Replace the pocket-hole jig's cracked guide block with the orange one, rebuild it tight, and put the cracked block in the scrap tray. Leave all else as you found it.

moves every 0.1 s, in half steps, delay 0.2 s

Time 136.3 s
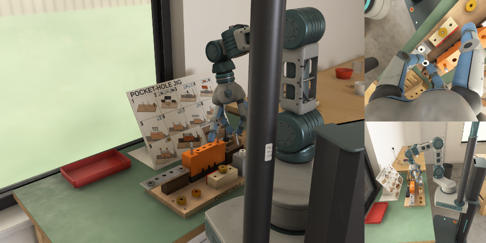C523 R535615511516597480439526575014t500484657i605500652m500517657r396500652e570532472

R392496494
R400510502
R427522505
R460526502
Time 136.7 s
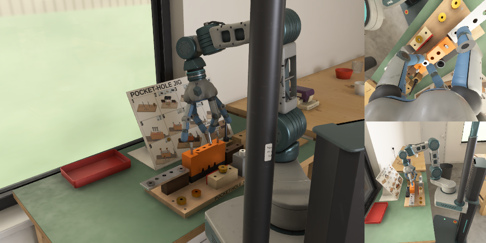C523 R513614508517597480438526574014t500484657i598500656m500517657r402500656e555533477

R485518499
hold
hold
hold
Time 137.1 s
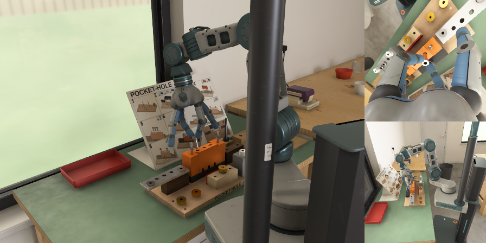C523 R507617509517597480438526574014t500484657i598500656m500517657r402500656e550534479

hold
R502502500
R502504500
R502506500
R502508500
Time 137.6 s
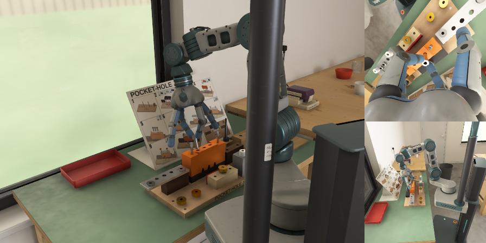C523 R507618509517597480438526574014t500484657i598500656m500517657r402500656e551534479

R502510498
R502510498
R502508498
R502508498
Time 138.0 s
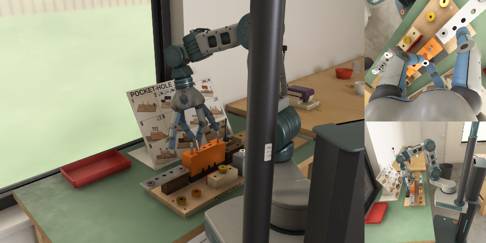C523 R508620508516597480438526574014t500484657i598500656m500517657r402500656e551534479

R502510498
R502510498
R502508498
R502508498
